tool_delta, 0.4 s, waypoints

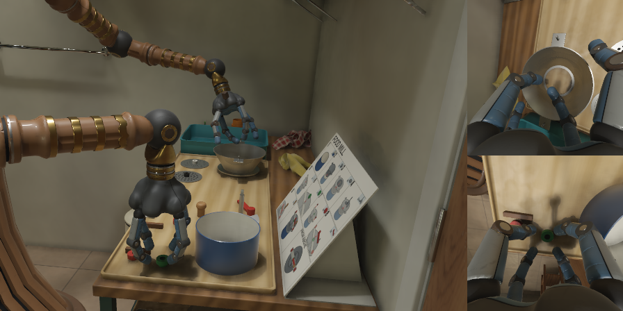R -135 490 787, 0 100 0, 77 0 -64, 56, tips 0 -38 179, 37 0 179, 0 37 178, -37 0 179. L 47 394 1439, 39 83 -40, -69 -2 -72, 181, tips 0 113 174, 20 0 180, 0 -88 182, -20 0 180. Base. Camera 1337, 2 31 95, 100 -6 0

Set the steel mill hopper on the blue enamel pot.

R504502513501500492480t500513500i488500500m500489500r512500500 L500500500500500500515t500506499i494500499m500489497r505500499 B500500500
